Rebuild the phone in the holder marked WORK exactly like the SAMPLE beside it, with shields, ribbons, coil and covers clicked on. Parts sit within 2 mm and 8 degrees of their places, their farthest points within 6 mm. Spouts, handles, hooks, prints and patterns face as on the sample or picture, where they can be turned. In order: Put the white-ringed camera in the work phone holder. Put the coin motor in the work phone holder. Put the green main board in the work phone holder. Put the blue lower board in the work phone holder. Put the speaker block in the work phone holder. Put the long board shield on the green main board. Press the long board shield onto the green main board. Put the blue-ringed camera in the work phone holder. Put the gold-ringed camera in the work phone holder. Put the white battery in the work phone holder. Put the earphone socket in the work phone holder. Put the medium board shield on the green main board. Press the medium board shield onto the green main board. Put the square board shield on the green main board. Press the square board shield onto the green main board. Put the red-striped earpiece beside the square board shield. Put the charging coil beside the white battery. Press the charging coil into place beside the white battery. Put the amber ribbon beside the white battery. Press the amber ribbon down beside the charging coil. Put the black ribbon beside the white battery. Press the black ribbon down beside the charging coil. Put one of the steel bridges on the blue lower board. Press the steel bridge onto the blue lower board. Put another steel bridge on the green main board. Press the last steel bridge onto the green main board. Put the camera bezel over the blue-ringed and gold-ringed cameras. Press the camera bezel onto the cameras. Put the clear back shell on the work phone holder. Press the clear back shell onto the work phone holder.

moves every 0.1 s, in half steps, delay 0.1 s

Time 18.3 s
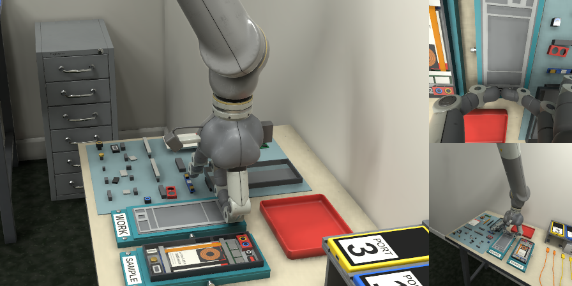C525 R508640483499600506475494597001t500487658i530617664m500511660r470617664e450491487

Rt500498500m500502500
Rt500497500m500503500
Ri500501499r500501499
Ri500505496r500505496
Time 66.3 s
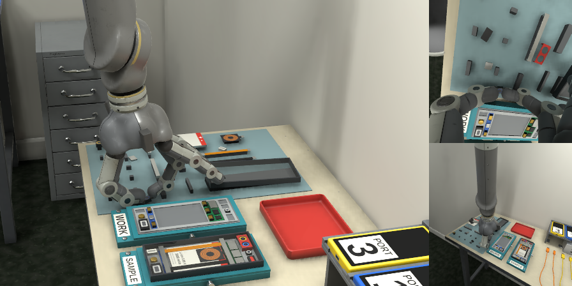C525 R475640496513599506588485545004t500485658i530620661m500512660r470619662e444475487

R524460494
R550468487499508504500
R572482480498514506500i500502498e519510592
R586492478496514507500e527530596
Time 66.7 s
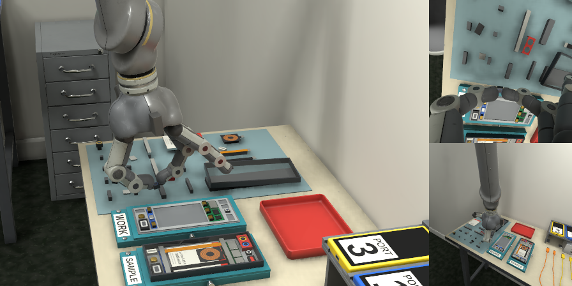C525 R482634493511599505590488541004t500485658i530617664m500512660r470616664e445472501

R586498481496514507500
R576502481496516507500
R565506482496516507500
R551512486496512507500
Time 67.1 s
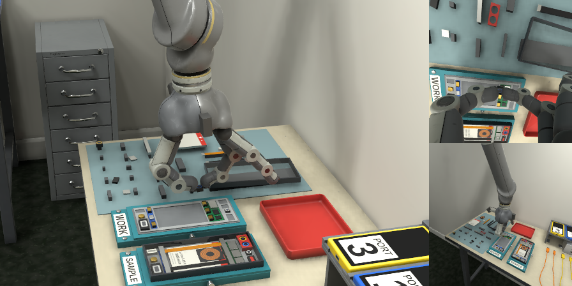C525 R502634488504600502596495529004t500485658i530616665m500512660r470616664e450483515

R537518490498510506500
R519518493499506502500
R508516496
R501510498
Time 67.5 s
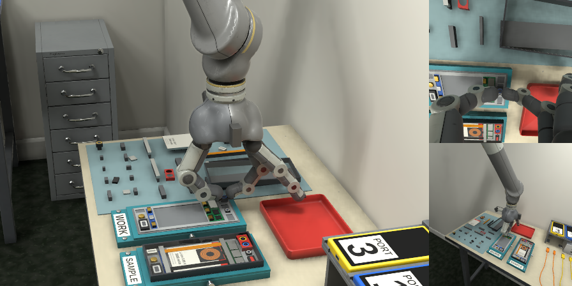C525 R507637487501600500597499525004t500485658i530616665m500512660r470616664e453491516

hold
hold
hold
R500504500500502500500
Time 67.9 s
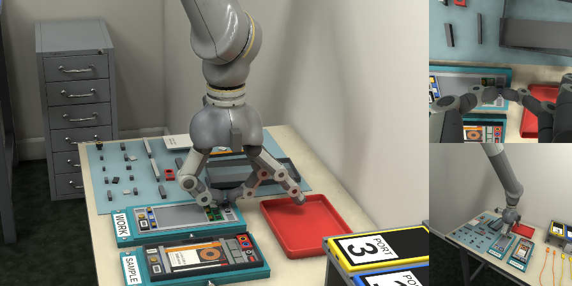C525 R507638487502600500597498525004t500485658i530616665m500512660r470616664e453491516

R502508501
hold
hold
hold
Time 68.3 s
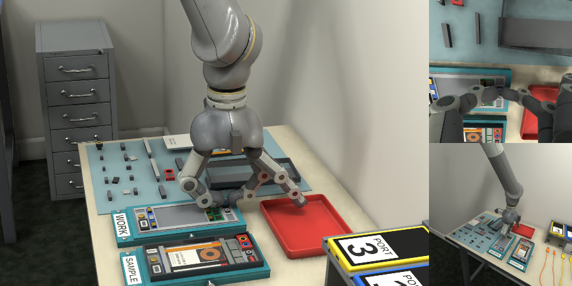C525 R507639487502600500597498524004t500484658i530616665m500512660r470616664e453492516

hold
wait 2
Ri500502498m500499500
Rt500501500i500501500m500499500
R498496499t500498500m500502500
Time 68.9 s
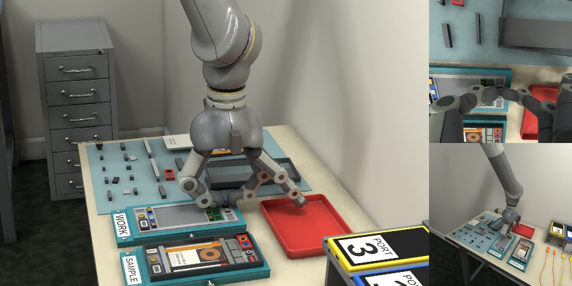C525 R507639487502600500597498524004t500484658i530614666m500512660r470616664e453492516

R498490499
R500488500r500501499
Rt500499500i500505496m500502500r500505496
Ri500507495m500501500r500507495
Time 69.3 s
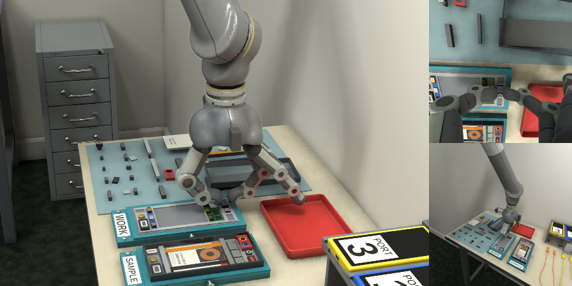C525 R507637487502600500597498524008t500483658i530617664m500514660r470617663e453490516

Ri500507494r500506495
Ri500504496r500504497
R497494503t500498500i500503497m500502500
R492484506i500503497r500504496
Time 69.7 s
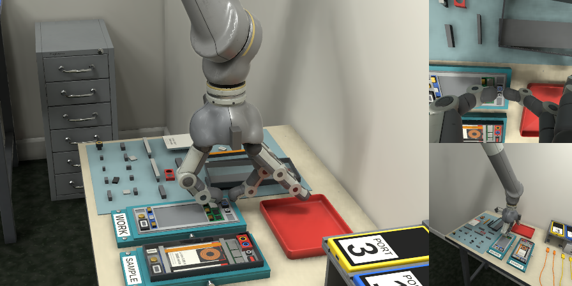C525 R507637487502600500597498524009t500483658i530620661m500515660r470622659e453490517

R482480519i500503497m500502500r500502498
R463482534i500503497r500502498
R448488553i500503497r500503497
R433494564500500500500i500503497
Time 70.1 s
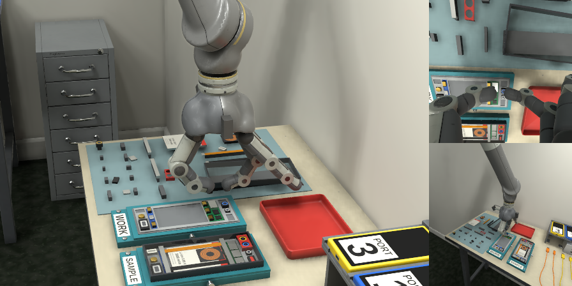C525 R501633492502600500597498524012t500481658i530618662m500516660r470622659e449482520

R427498572i500503497
R423500576i500503497
R421500578e478468536
R421500575i500505496e477470533
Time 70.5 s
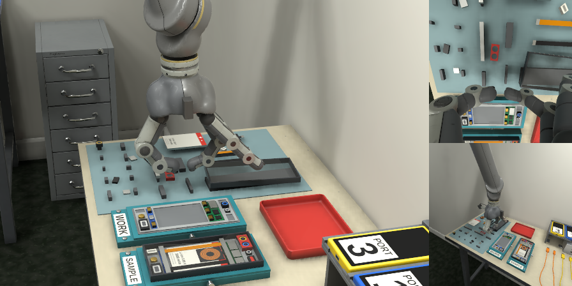C525 R485633509503600500597497524012t500481657i530616665m500516660r470622659e444473527

R421500575i500506495e478474529
R421500575500500500500e478476526
R423500576i500505496e481480523
R423502576i500505496e483484520
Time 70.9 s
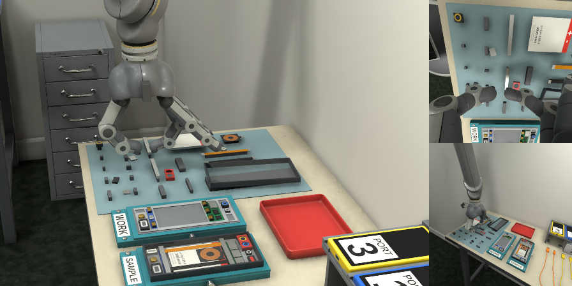C525 R467633525503600500597497524012t500481657i530619662m500516660r470622659e439468533

R428502570i500505496e486488517
R434504562502500501500i500503497e491494514
R446506551e496500507
R458514540e507510501
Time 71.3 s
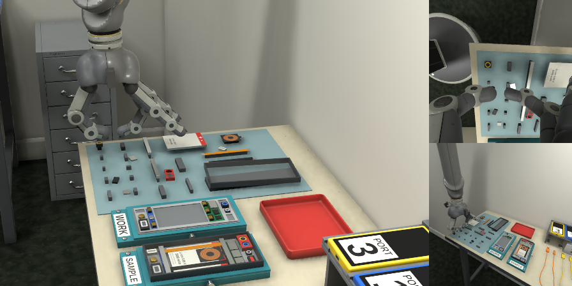C525 R451634541504600501597496524012t500481657i530624658m500516660r470622659e437466536

R467520530500500500500e514518493
R480522517e517522489
R494516508e515516489
Re508506494
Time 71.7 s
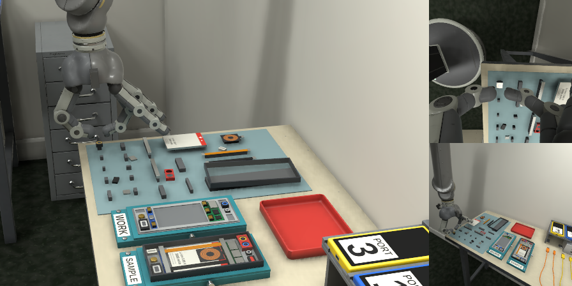C525 R447638545504600500597496524012t500481657i530624657m500516660r470622659e440470535

hold
hold
hold
R501506498
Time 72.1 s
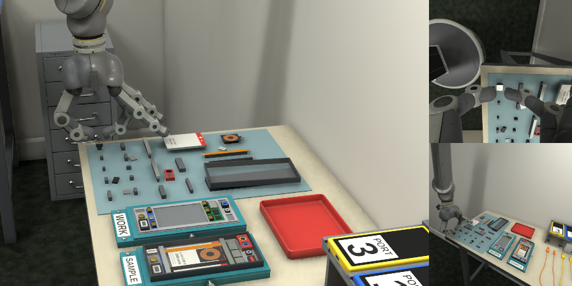C525 R447638545504600501597496524012t500481657i530624657m500516660r470622659e440470535

R501512498
R498512499500498500500
R498510499
hold
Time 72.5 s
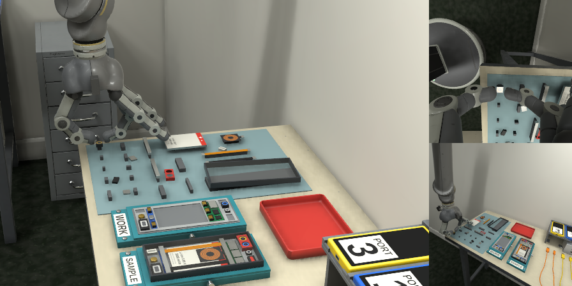C525 R447640545504600501597496524012t500481657i530624657m500516660r470622659e442473533

hold
hold
Rt500504500m500496500r500503498
Rt500505500m500495500
Rm500495500
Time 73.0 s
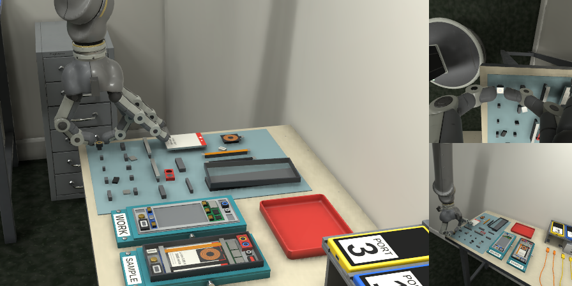C525 R447640545504600501597496524007t500483658i530624657m500514660r470623658e443473533

Rt500504500m500495500
Rt500500499i500499501m500497498r500499501
Ri500496504r500496504
R500500500i500494505r500494505
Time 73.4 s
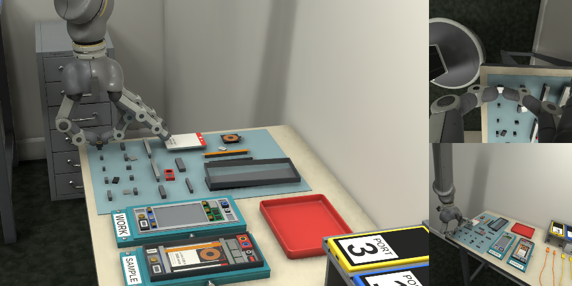C525 R447640545504600501597496524006t500484658i530624658m500513660r470623658e442473533

R500486500m500498499
R504474498
R519466484i500497502m500499499r500497502
R536466467
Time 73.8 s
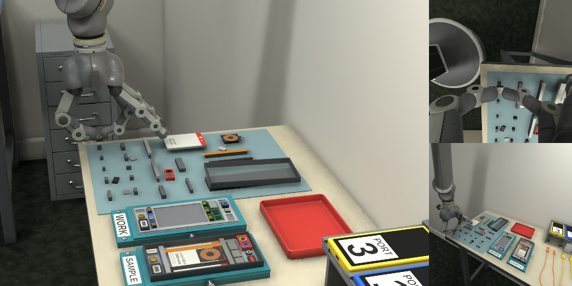C525 R448636544504600501597496524006t500483658i530618663m500512660r470618663e439468535

R556478446
R572490433
R580496426
R580498426
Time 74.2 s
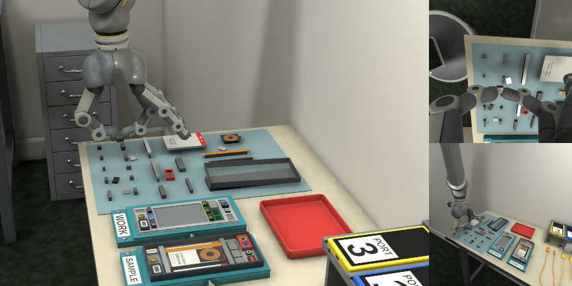C525 R463632530503600501597497524006t500483657i530616664m500513660r470616664e438467534

R579500425499500502500
R579502425
R580500426500500500500
R579500425
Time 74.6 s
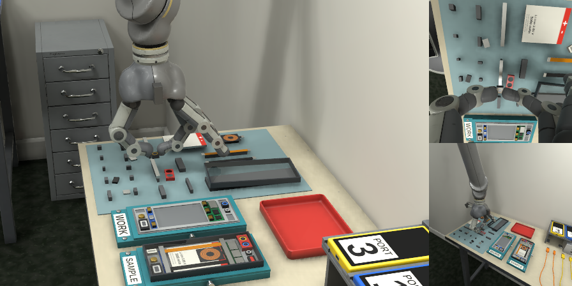C525 R481632514502600501597498525006t500483657i530616664m500513660r470616664e443473530

R579500425
R579500428e523540475
R571502434500502500500
R562506442
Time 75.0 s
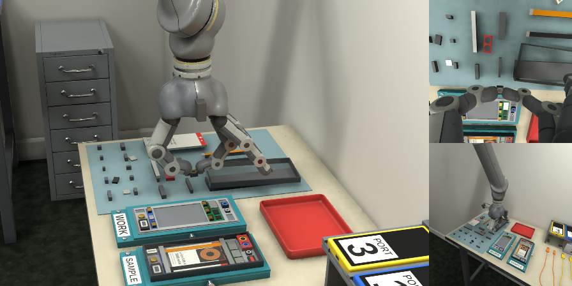C525 R498633498501600501597498524006t500483657i530616664m500513660r470616664e448481524

R549514455
R536520467
R520522483
R507520495
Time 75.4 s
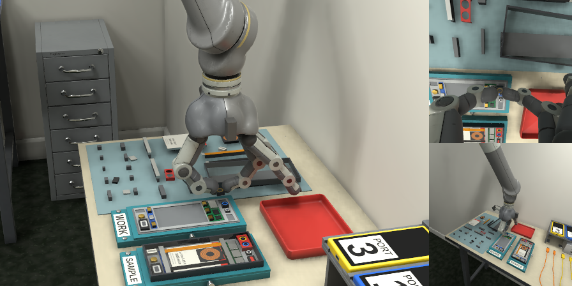C525 R506637490501600501597499524006t500483657i530616664m500513660r470616664e452489519

R501512498
hold
hold
hold
R502504501500498500500
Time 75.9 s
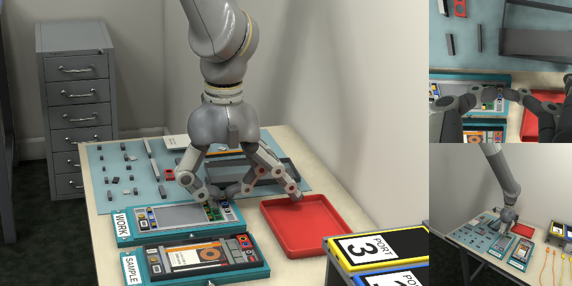C525 R506638490502600501597498524006t500483657i530616664m500513660r470616664e453490519

R502506501500496500500
hold
R500502500
hold
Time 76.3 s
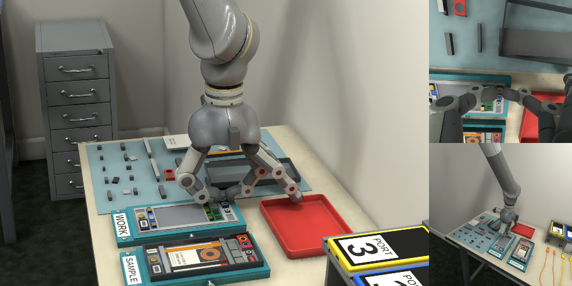C525 R506639490502600501597498525006t500483657i530616664m500513660r470616664e453491518

hold
hold
R500500503
hold
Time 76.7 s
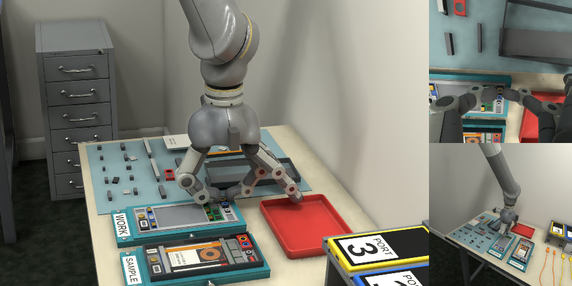C525 R506639491502600501597498525006t500483657i530616664m500513660r470616664e453491518

hold
hold
R498500499
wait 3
Rm500499500
Rt500500501m500499500
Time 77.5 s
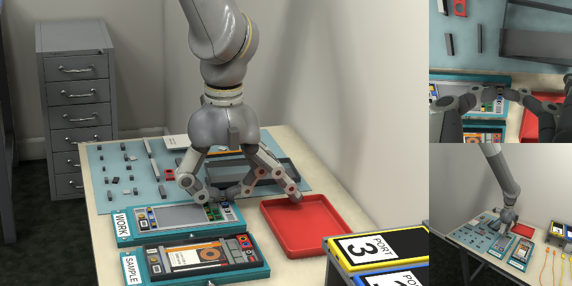C525 R506639490502600501597498525006t500483657i530616664m500513660r470616664e453491518

R500496500t500498500m500502500
R500490500
R500488500t500499500i500502498r500502498
Ri500505496r500505496
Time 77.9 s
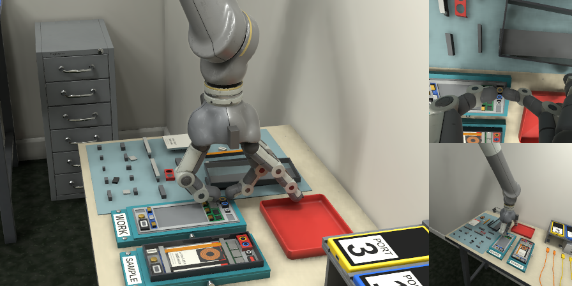C525 R506637490502600501597498525009t500482657i530616664m500514660r470616664e452490519

Ri500507495m500501500r500507495
Ri500506496r500506496
Ri500503497r500503497
R499494502t500492500i500501499m500509500r500501499
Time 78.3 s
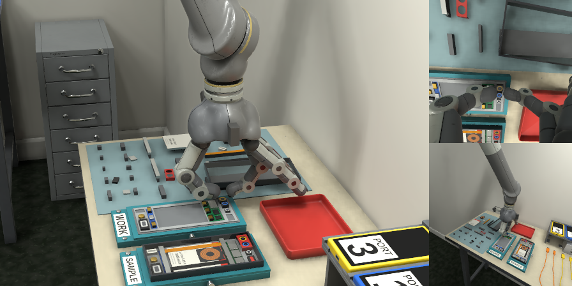C525 R506637490502600501597498525010t500482658i530623659m500515660r470623658e452490519

R498484506500498500500t500484502i500503498m500517500r500502498
R494478516500492500500t500480504i500503497m500520504r500505496
R490480531500484500500r500504496
R489486541499476502500i500501499r500502498
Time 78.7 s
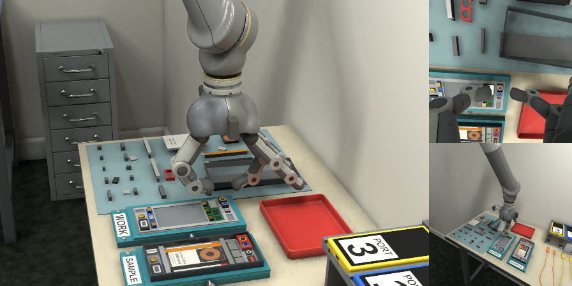C525 R505634493502600501595498530042t500467660i530624658m500532662r470624658e451485520

R488492545499468502500
R487496544500464500500
R485498545500464500500
R487500544499464502500
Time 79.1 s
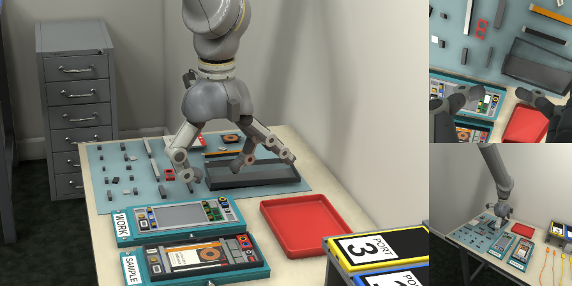C525 R502632502502600501585498552052t500461662i530625657m500536664r470625657e449482523

R487500547499464502500
R487500544500464500500
R485500545502464501500
R487500544502464501500e495494519
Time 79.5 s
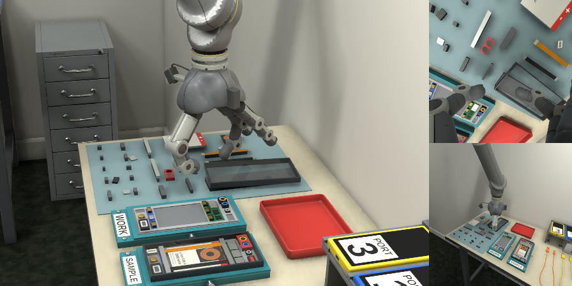C525 R499632512501600501567499574052t500461662i530625657m500537664r470625657e447480526

R487500547500462500500e493492520
R485500545500464500500
R485498542500464500500
R487498544500464500500
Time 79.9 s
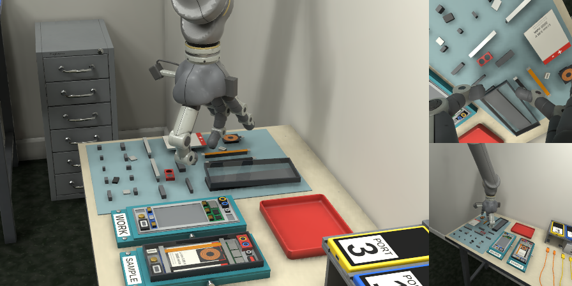C525 R496632524500600501540499592052t500461662i530625657m500537664r470625657e446478529

R487500547499464502500
R487502547499464502500
R487500544500464500500
R485500542500464500500
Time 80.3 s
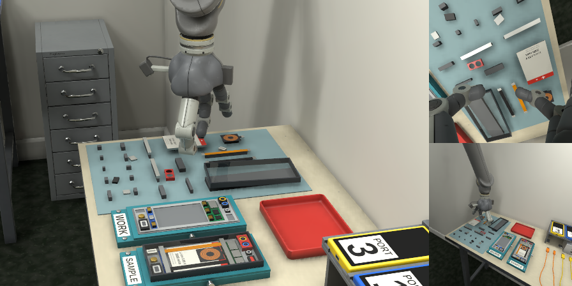C525 R493632534500600500513500599052t500461662i530625657m500537664r470625657e445477533

R487500544500464500500
R487502547500464500500
R487504547500466500500
R486508541500474500500
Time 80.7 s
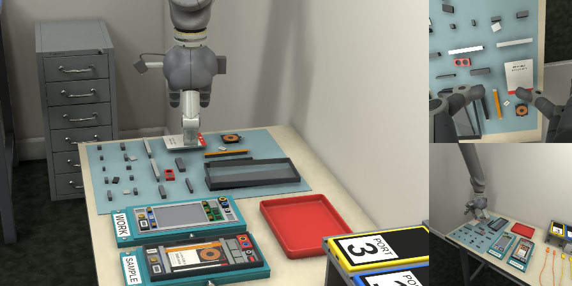C525 R490633544500600500485500599052t500461662i530625657m500537664r470625657e443477537

R488514539500482500500
R490518531500488500500
R496520515
R497516503
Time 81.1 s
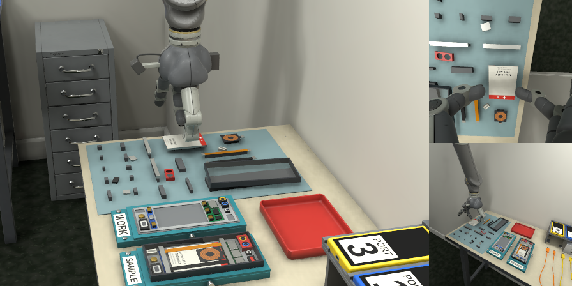C525 R488637550500600500475500597052t500461662i530625657m500537664r470625657e443480541

R500506500
hold
hold
hold
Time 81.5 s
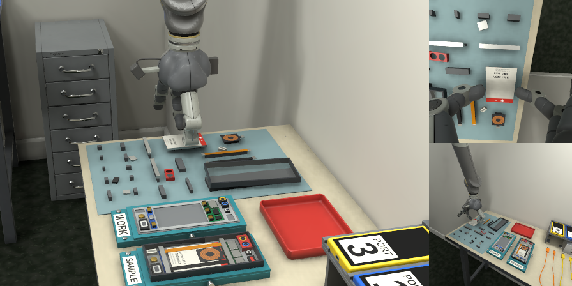C525 R488637550500600500476500597052t500461662i530625657m500537664r470625657e444480541

R500508500
R498514499
R498516499
R500512500
hold
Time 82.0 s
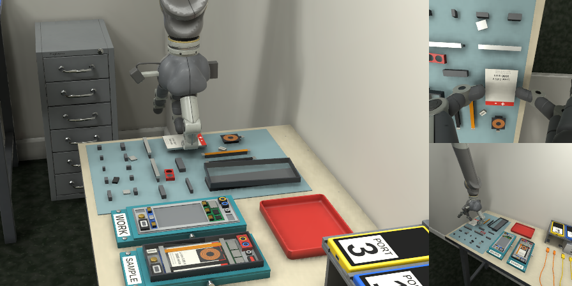C525 R487640550500600500476500597052t500461662i530625657m500537664r470625657e445483541

hold
R500500500
hold
Rt500504496m500496496
Rt500506496
Rt500505497m500496497
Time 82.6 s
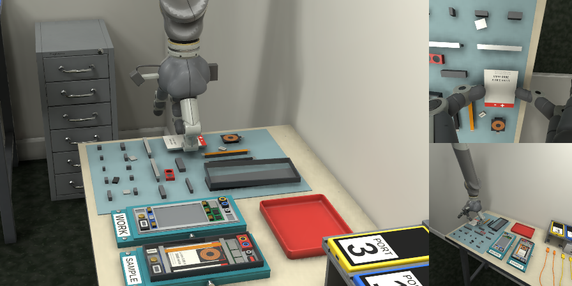C525 R488641550500600500476500597047t500464659i530625657m500534661r470625657e445483541

Rt500499501i500499501m500499501r500499501
Rt500501501i500495505m500495500r500494505
Ri500493506m500493499r500493506
Rt500504499i500493506m500493498r500493506
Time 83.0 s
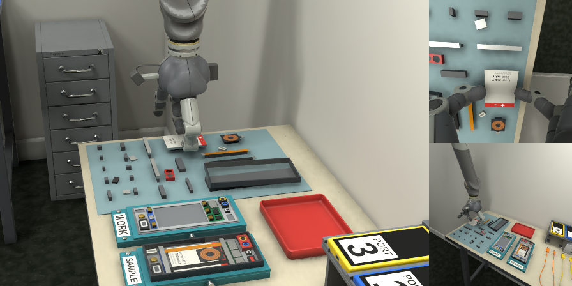C525 R488641550500600500476500597048t500463660i530621660m500534662r470620661e445483541

R501490498i500492506r500492506
R501476496i500492506m500494498r500492506
R501466483i500492506r500492506
R500464463i500492505r500492505e491468479
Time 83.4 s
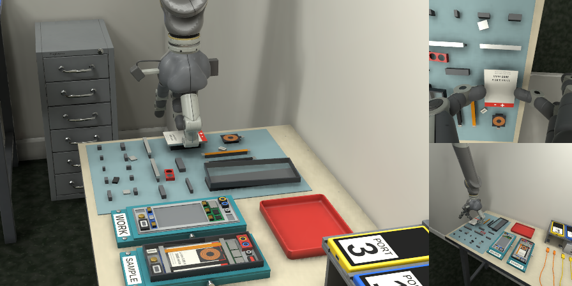C525 R488636549500600500476500597048t500463660i530612668m500534662r470612668e444479539

R500472438i500493505r500492505e497472463
R500484416
R500494403i500496502r500494503
R501500399i500501499
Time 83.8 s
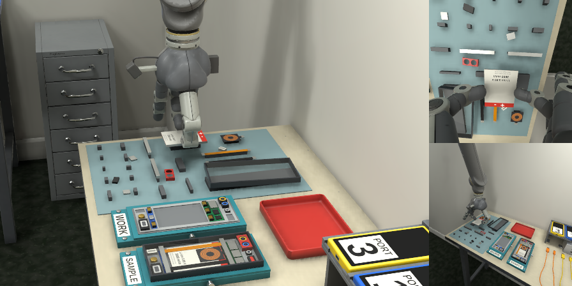C525 R488632532500600500476500597048t500463660i530605672m500534662r470603673e444474528

R503500400r500496502
R502500402i500498501r500495502
R500500401
R501500399
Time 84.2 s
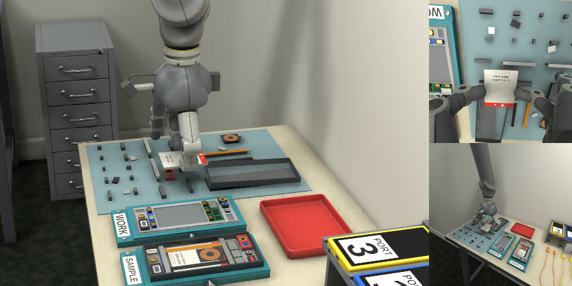C525 R488632507500600500476500597048t500463660i530603673m500534662r470596675e446474512

R502500402i500497501r500498501
R501500406e498504441
R500502416i500497501e498508449
R502508429i500496502e499512455
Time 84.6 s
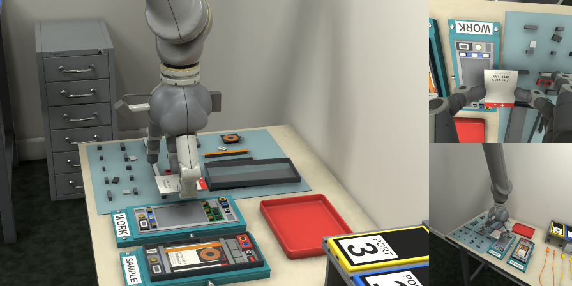C525 R489632489500600500476500597048t500463660i530600674m500534662r470595676e446475498

R501516446
R501522462i500496502
R501522480
R500518494
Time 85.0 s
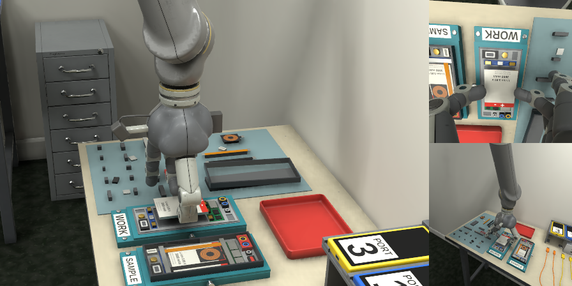C525 R489637480500600500476500597048t500463660i530595676m500534662r470595676e446479491

R500510500
R500502500
hold
hold
R500502500
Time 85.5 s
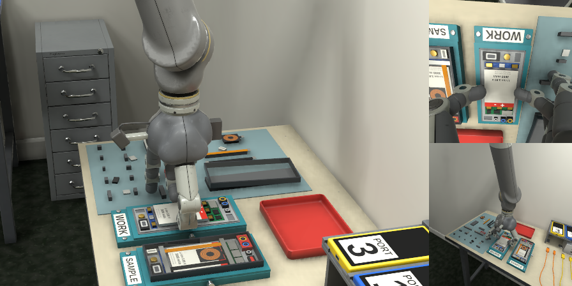C525 R489638480500600500476500597048t500463660i530595676m500534662r470595676e447480491

R500504500
hold
hold
R499502502
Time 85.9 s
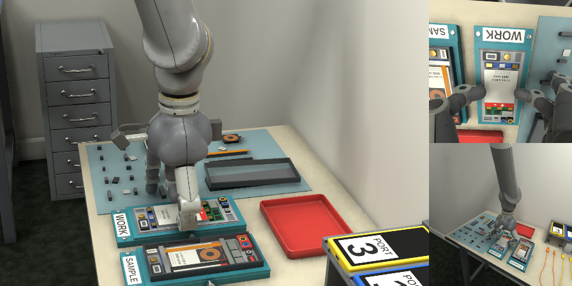C525 R489639480500600500476500597048t500463660i530595676m500534662r470596676e447481490

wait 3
R502500501
hold
hold
Rt500503498m500496498
Rt500501500m500499500
Rt500499501m500501501
